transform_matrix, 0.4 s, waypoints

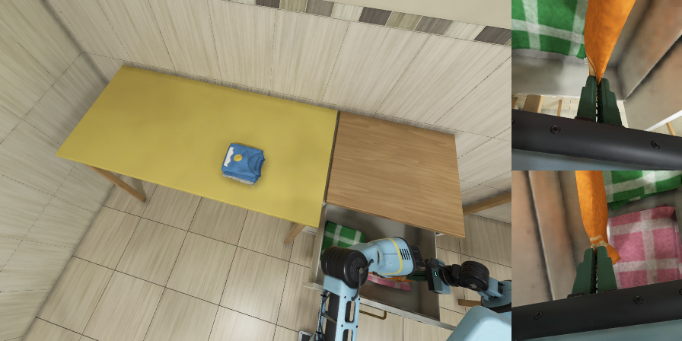R 492 -83 770, -14 46 -88, 99 4 -13, 4. L 486 110 774, -15 39 -91, -99 -3 15, 4. Base. Camera 308 508 1787, 41 13 -90, 29 -96 -1
right matrix: 0.028 0.990 -0.137 0.492 0.887 0.039 0.461 -0.083 0.461 -0.135 -0.877 0.770; gripper: 0.004
left matrix: -0.030 -0.988 -0.150 0.486 -0.921 -0.031 0.387 0.110 -0.387 0.150 -0.910 0.774; gripper: 0.004
base: 0.000 0.000 0.000

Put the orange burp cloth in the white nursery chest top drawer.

right matrix: -0.046 0.987 0.154 0.604 0.889 -0.030 0.456 -0.084 0.455 0.158 -0.876 0.665; gripper: 0.000
left matrix: 0.032 -0.989 0.142 0.598 -0.922 0.026 0.387 0.110 -0.386 -0.143 -0.911 0.666; gripper: 0.002
